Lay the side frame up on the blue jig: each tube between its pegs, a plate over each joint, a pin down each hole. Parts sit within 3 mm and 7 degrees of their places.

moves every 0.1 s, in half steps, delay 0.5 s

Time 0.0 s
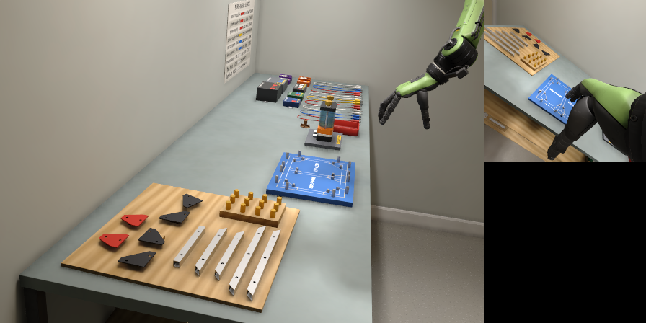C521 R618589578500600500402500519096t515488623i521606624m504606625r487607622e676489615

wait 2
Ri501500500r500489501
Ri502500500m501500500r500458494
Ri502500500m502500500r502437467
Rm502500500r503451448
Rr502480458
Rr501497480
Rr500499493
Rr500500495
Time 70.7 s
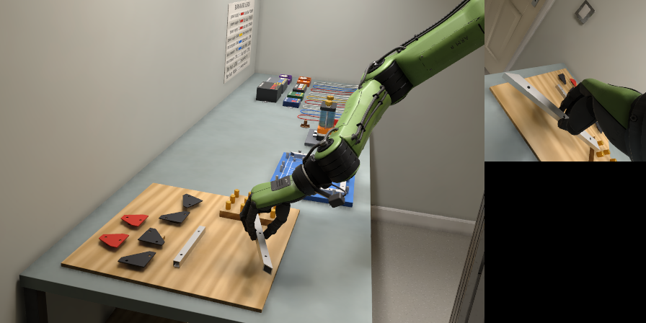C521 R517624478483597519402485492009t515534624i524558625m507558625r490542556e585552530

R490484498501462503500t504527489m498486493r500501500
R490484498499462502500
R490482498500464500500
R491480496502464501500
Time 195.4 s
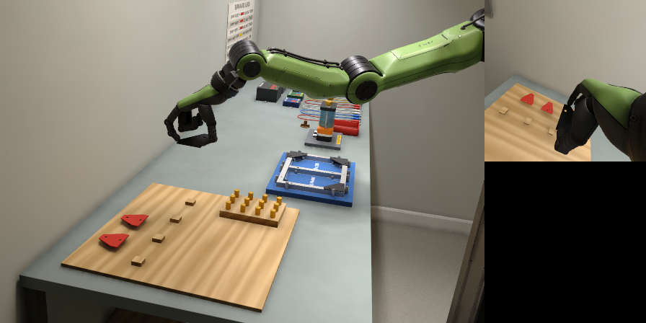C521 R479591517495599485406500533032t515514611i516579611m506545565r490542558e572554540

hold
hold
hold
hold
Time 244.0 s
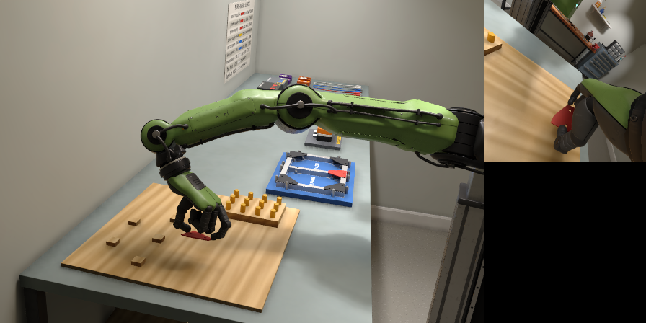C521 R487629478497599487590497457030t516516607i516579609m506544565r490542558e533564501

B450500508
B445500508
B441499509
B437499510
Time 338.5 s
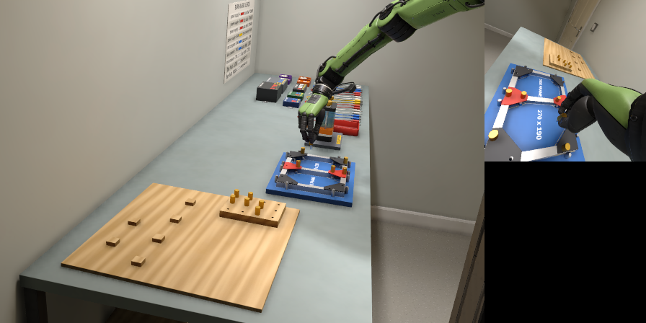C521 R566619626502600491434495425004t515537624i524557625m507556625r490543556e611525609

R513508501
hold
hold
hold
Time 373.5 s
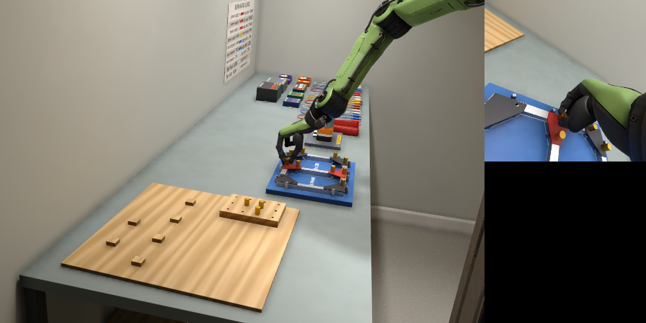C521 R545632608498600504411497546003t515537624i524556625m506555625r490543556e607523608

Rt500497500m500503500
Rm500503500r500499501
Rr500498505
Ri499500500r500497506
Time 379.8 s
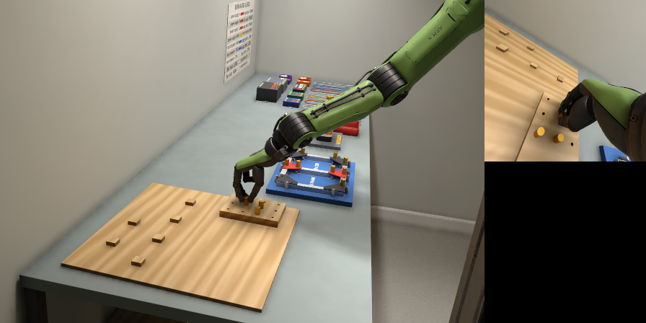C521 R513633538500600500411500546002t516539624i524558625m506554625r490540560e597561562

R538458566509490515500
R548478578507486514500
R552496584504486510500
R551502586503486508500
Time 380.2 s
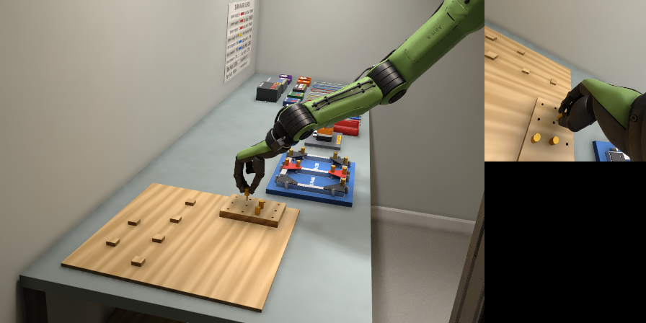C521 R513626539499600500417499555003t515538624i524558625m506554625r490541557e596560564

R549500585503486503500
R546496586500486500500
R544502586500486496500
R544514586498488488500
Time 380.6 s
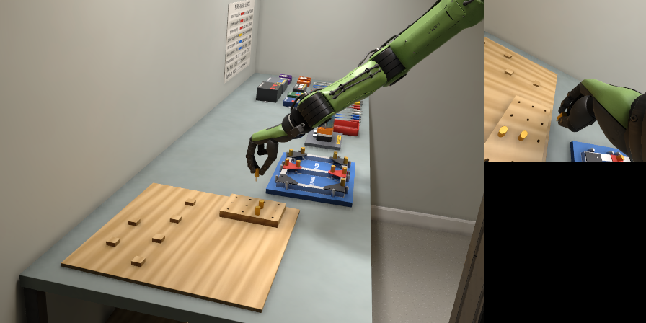C521 R521619553488599506414487549003t515538624i524558625m506554625r490542556e601552582

R539526573499492487500
R530530552498496488500
R524528532497498492500
R516520518
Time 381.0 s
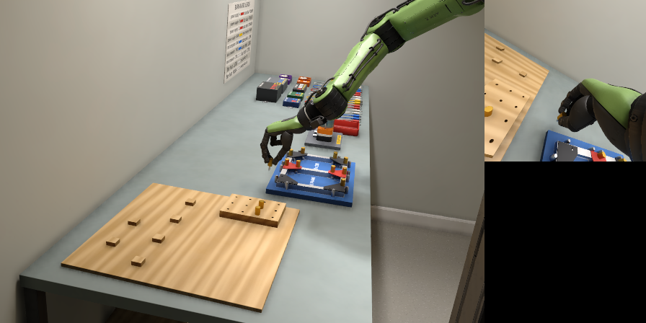C521 R530618571486599505410485540003t515538624i524558625m506554625r490542556e602533600

R510512508499500497500
hold
hold
Ri498491497m500496499r500501500
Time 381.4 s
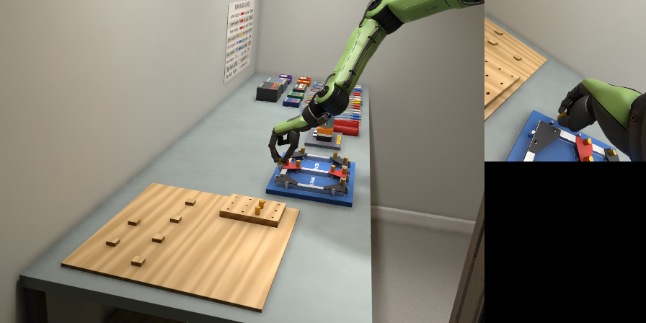C521 R537623584493600503407493535003t515538624i524558625m506554625r490542556e600521606

hold
hold
hold
hold
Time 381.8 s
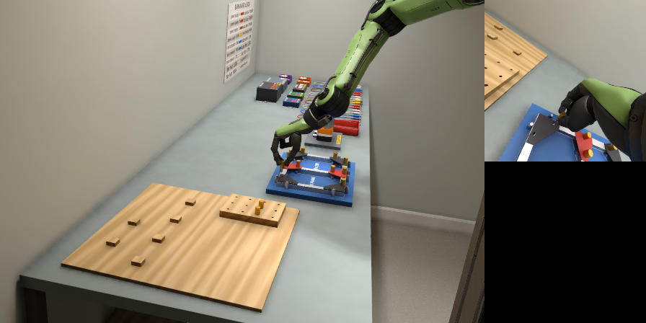C521 R539625586495600502406495535003t515538624i524558625m506554625r490542556e602522606

R503506499500504500500
R505512498502508501500
R505516498502508501500
R503516499500506500500
R500516500500504500500
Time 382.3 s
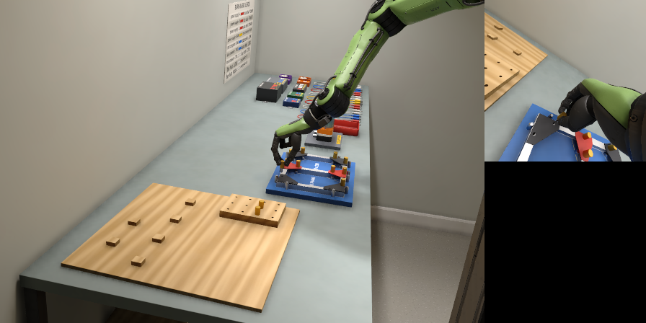C521 R539625586495600502406495535003t515538624i524558625m506554625r490543556e602522606

R500518500500504500500
R501518498500504500500
R500518500
hold
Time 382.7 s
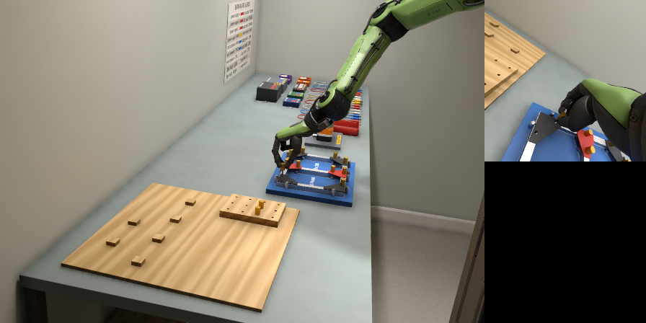C521 R540627586494600503408494538003t515538624i524558625m506554625r490543556e605526606

hold
Rt503512496m501500500
hold
hold
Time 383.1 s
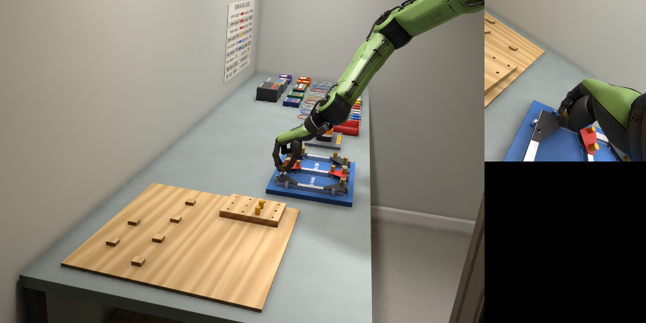C521 R540630585494600503409493541002t514539624i524558625m506553625r490543556e607531604

R499500502
R499494502500498500500
R497488501500496500500
R500482500500494500500
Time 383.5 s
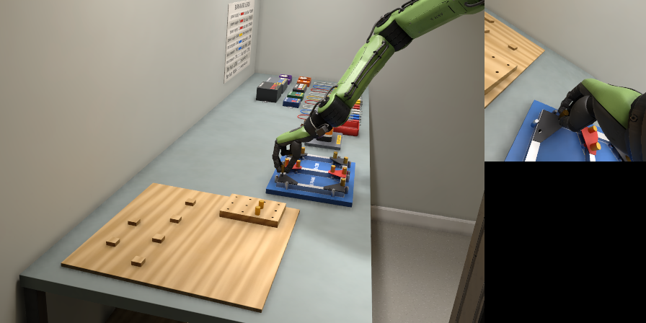C521 R540631585494600503409494542001t513539624i524558625m506551624r490543556e608532604

R503480499t503511496i497489496
R503480499500496500500
hold
hold
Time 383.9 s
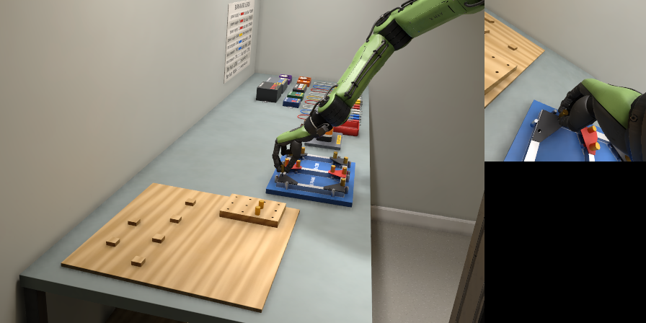C521 R540630585494600503409494541001t514540624i525559626m507552624r490543556e607531604

R500500500m500501501
hold
hold
hold
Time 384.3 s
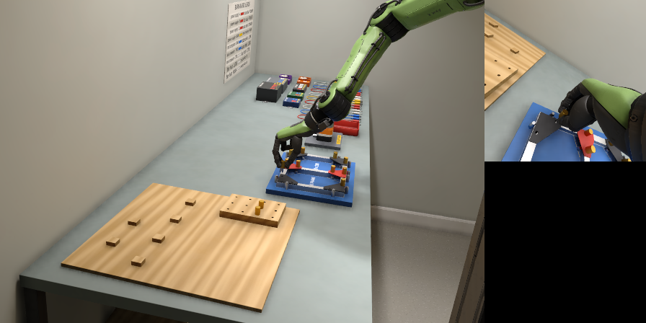C521 R540626586494600502408494538001t515539624i525559626m507552624r490543556e604525606

hold
R501506503496508500500
R503512503492516503500
R503516503490520504500
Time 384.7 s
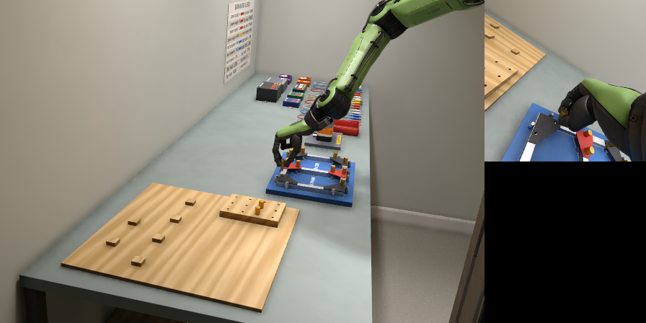C521 R540626585494600502408494538001t515539624i525559626m506552625r490543556e604524606

R502516501490520504500
R501516503494514504500
R500516500497508501500
R500514500500506500500
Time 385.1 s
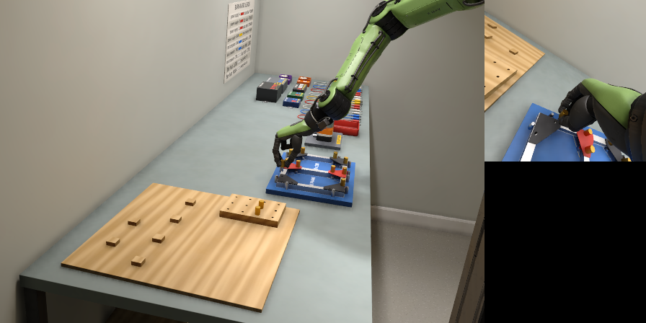C521 R540627586494600501409494541001t515539624i525559626m506552625r490543556e604524606

R501510498
hold
hold
R500500500
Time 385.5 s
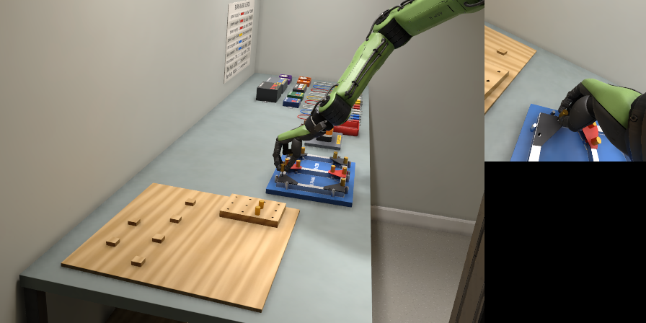C521 R540630586491600496415494552001t515539624i525559626m506552625r490543556e607530605

Rt504511496m500501500
hold
hold
Rt502505498i498494498
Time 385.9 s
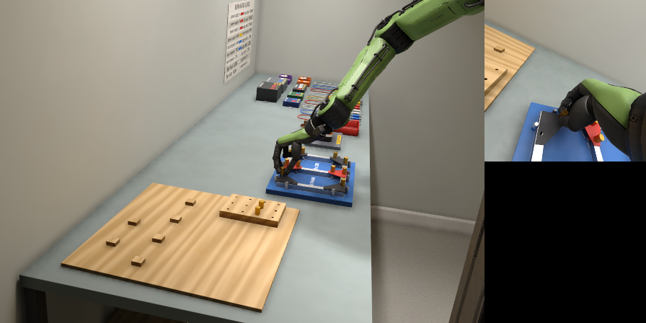C521 R540632586491600496416495554001t515540624i525559626m506552625r490543556e609533604

Rt499500500i500499500m500500501
Rt500499500i500501500m500502500
Rt500497500i500502500m500503500
Rt500496500i500503500m500505500
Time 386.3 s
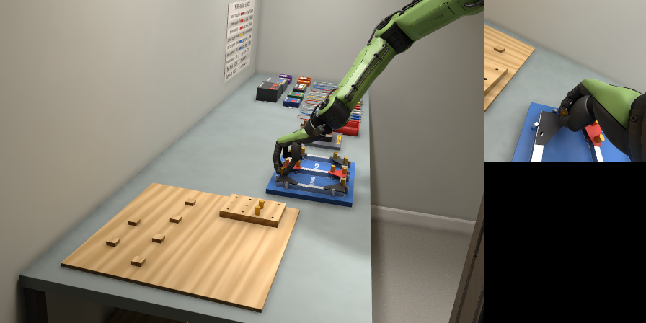C521 R540632586491600496416495554001t515540624i525559626m506552625r490543556e609533604

Rt500496500i500503500m500505501
Rm500506500r500499502
Rt500498500i499499499m500505500r500499505
Rt500498500i499498499r500497506
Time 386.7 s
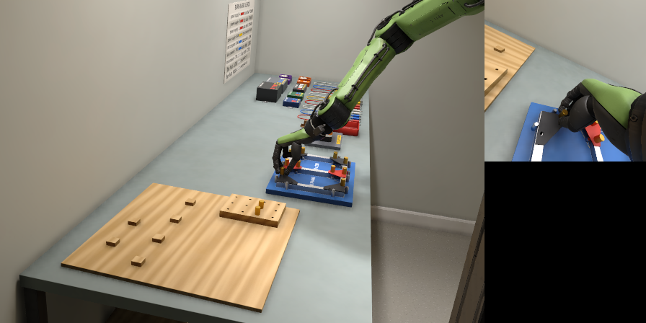C521 R540632586491600496416495554004t515538624i525561626m506552624r490543556e609533604

Ri499498500r500498506
R500494500r500499505
R500484500500496500500i500499500
R497476497500492500500r500500502
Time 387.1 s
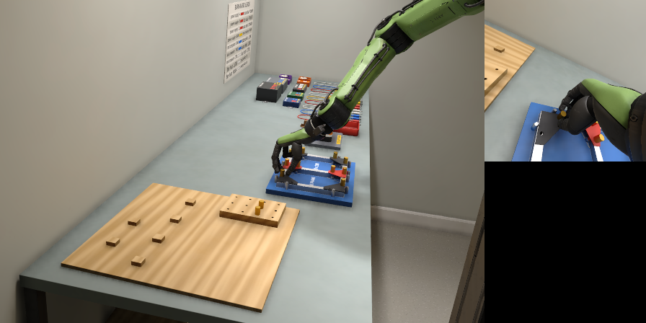C521 R540632586491600496416495554013t515534624i525564626m506559625r490542557e609533604

R495470491502492501500
R492470477503496503500
R486472455503496503500
R480482433502496505500
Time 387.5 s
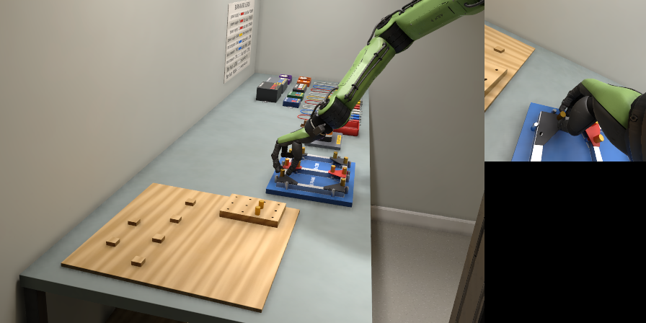C521 R540631586491599496416494553014t515532624i524562626m506561625r490540564e609533604

R476492418503498503500
R472502410504498502500
R469502407505498498500
R467502408504498495500
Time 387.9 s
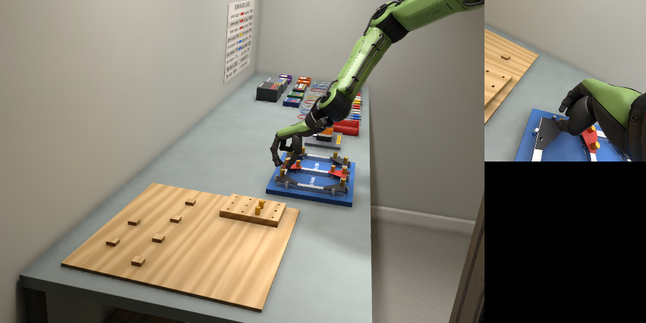C521 R539626583490599497413493549014t515532624i524562625m506561625r490540566e605526605

R467498408502498494500
R464498409501498492500
R463498411500498489500
R468504422500498489500
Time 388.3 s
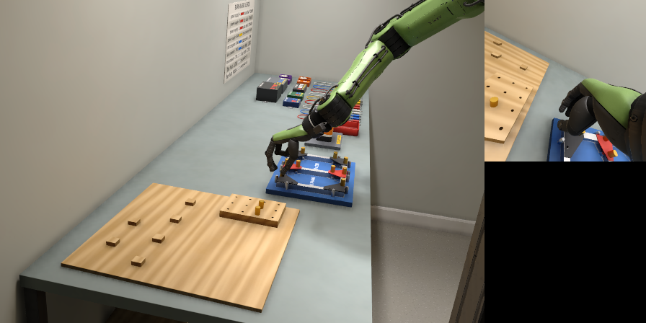C521 R533624566488599499412490547014t515532624i524562625m506561625r490540566e606537600

R476512442499498491500
R487516464499500493500
R494514482498500495500
R499510493
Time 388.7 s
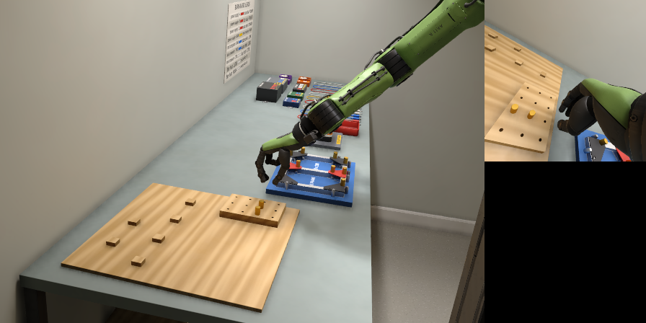C521 R526624547493600501412493546014t515532624i524562625m506561625r490540566e606553585

hold
hold
hold
hold
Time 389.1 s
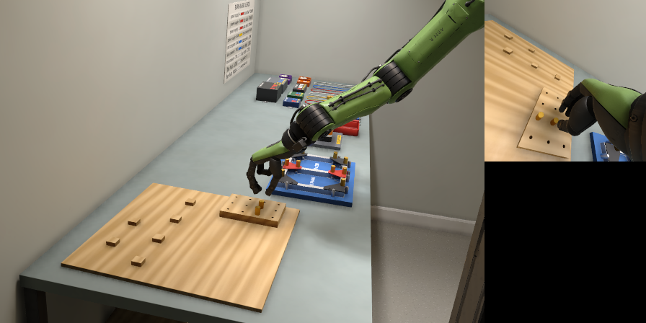C521 R522627536500600501411499546014t515532624i524562625m506561625r490540566e602560570

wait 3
R500510500500494500500
R500520500500488500500
R502526501500486500500
R502524501500486500500
R500518500500490500500
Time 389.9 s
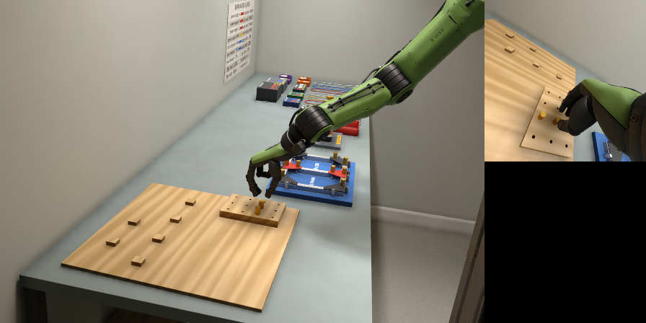C521 R522628536500600500411500545014t515532624i524562625m506561625r490540566e602561569

R501510498499494502500
hold
hold
R500498500500500500500
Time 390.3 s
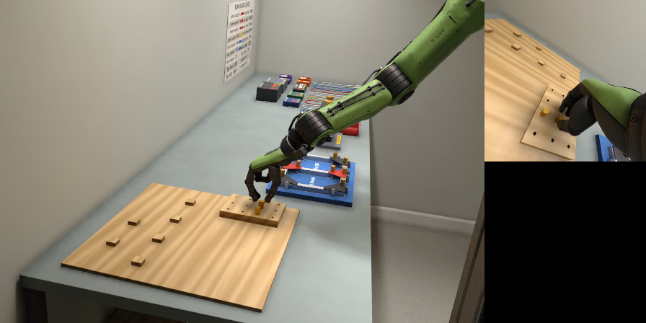C521 R522632536500600500408500538014t515532624i524562625m506561625r490540566e603561569

hold
R500500500
hold
Rt500503500i500495500m500496500
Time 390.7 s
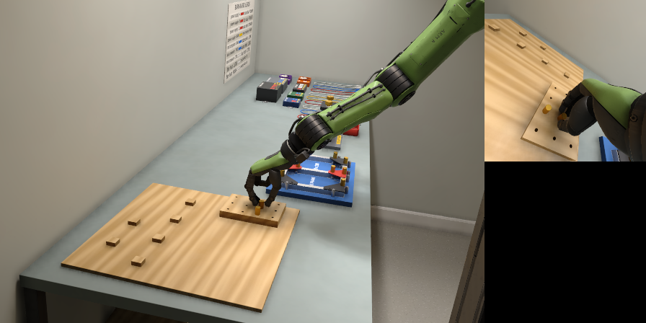C521 R522634536500600500406500534014t515532624i524562625m506561625r490540566e603562569

hold
Rt500503501i500495500m500496501
Rt500503501i500494500m500496501
Rt500499500i500499500m500495500
hold
Rt501508497i499496498m500498498
Rt501514496i498493498m500497498r500500497
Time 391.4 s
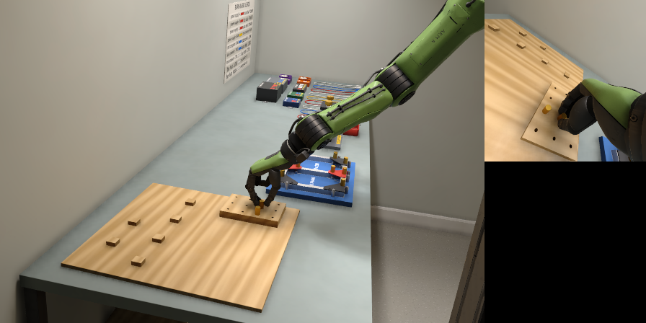C521 R522634536500600500406500534008t515534624i524558626m506558625r490540566e603562569

Rt501512497i499494498
Rt501512497m500496498r500500497
R500496500500502500500t501511497i498494498m500495498r500500497
R500490500500506500500i498494498m500495497
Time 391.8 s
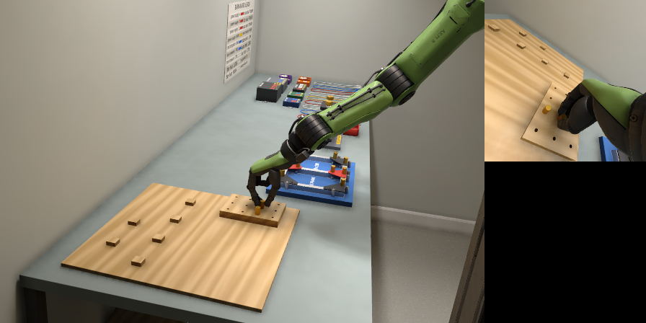C521 R522634536500600500406500534007t515533625i524556626m506554626r490540566e603562569

R498482499500510500500i498493498r500500497
R500476500500512500500
R502470501500516500500r500501497
R506462507502518501500
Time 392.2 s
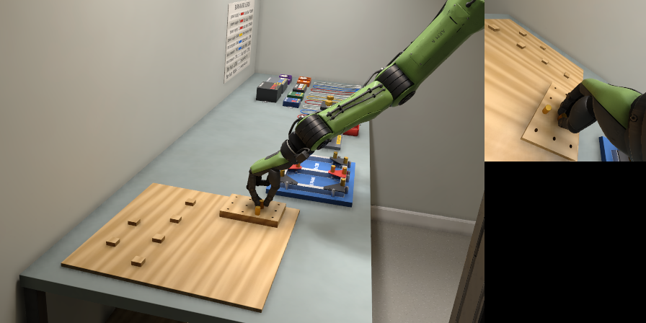C521 R522634536500600500406500535004t515536624i525555626m506555626r490540562e603562569

R515454521502514505500
R530446543506504511500m499495498r500501499
R547456565508498512500
R556474580504494510500t502513496i498492497m499494498r500501499
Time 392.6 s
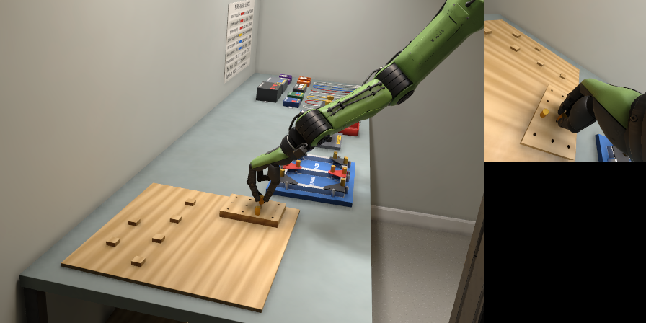C521 R522630536500600500409500541004t515536624i524555626m507556625r490540559e603561569

R557492587503494508500t502514495i498491496m500493497r500501499
R554498588502494505500t502515495
R551504586502494501500m500494497
R548514587500494496500
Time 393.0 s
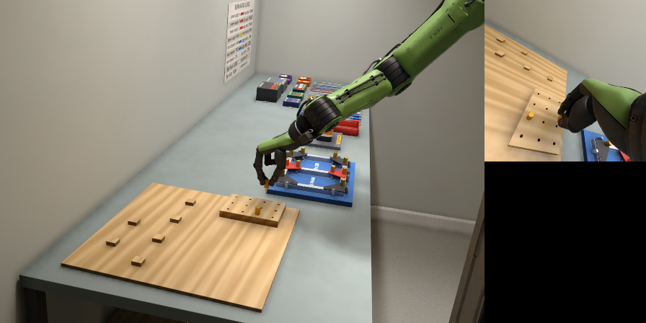C521 R526620542494600503412494548004t515536624i524555626m506555625r490542557e603557577

R540526575499496493500
R530534554497498492500
R517532531499500493500
R510524517500500496500
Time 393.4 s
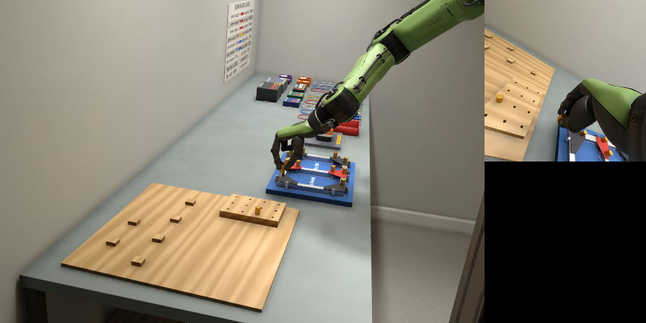C521 R537617560489599504411488544003t515536624i524555625m506555625r490543556e606540597

R506514507
hold
hold
hold
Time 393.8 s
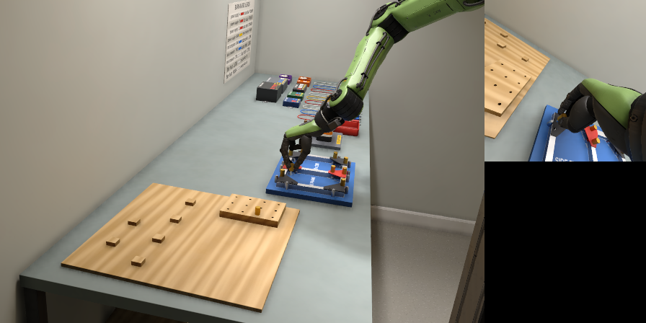C521 R544623574493600502409493541003t514536624i524555625m506555625r490543556e605527605

hold
hold
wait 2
R501506498499492497500
R499512497497484497500
